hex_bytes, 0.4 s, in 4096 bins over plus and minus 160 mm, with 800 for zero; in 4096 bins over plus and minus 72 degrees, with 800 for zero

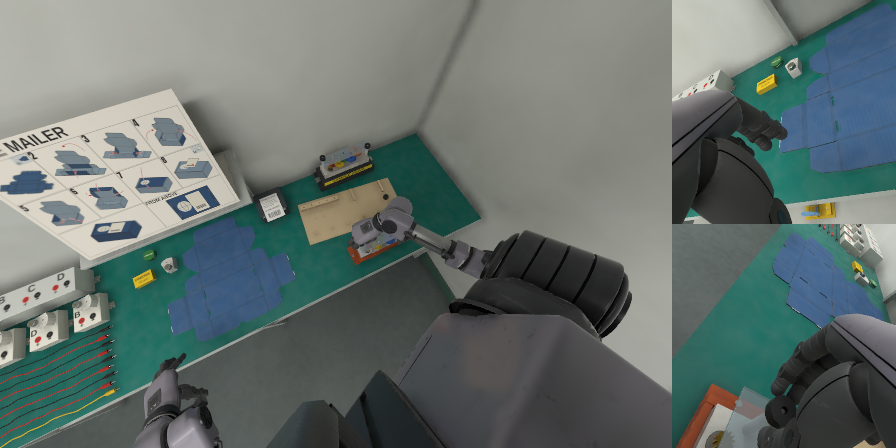R 99 822 241, 1 100 1, -95 1 -32, 27, tips 16 26 124, 22 68 125, 5 68 125, -12 41 61, -27 39 55. L -397 724 -166, 0 100 0, 74 0 -67, 96, tips 15 12 123, 26 -105 124, 5 -106 125, -16 -106 122, -40 -102 103. Base. Camera 1729, 0 93 36, 100 0 0

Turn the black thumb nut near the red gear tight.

7F87F37F27F880234ECC27F682D8078017D88008007BF8008027F682E8037F7830800800800800800800000800800800800800800800800800800800800800800800800800800
